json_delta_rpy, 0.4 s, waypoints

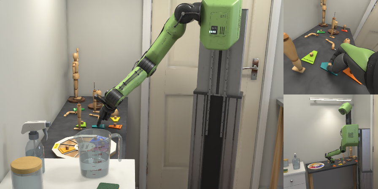R 277 -553 25, 12 -40 -91, -96 -29 0, 1, tips 15 37 124, 16 60 125, 7 44 70, -10 40 62. Base. Camera 1830 214 651, -91 -31 -26, -33 94 2

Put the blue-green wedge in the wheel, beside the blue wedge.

{"arm": {"position": {"x": -0.1, "y": 0.6, "z": 2.2}, "rotation": {"roll": -0.2, "pitch": -0.1, "yaw": 0.2}, "grip": 0.00, "thumb": {"thumb_x": 1.1, "thumb_y": 12.8, "thumb_z": -4.7}, "index": {"index_x": 2.0, "index_y": -12.9, "index_z": -3.8}, "middle": {"middle_x": 0.0, "middle_y": 0.1, "middle_z": -4.9}, "ring": {"ring_x": 0.0, "ring_y": 0.0, "ring_z": -4.2}}}
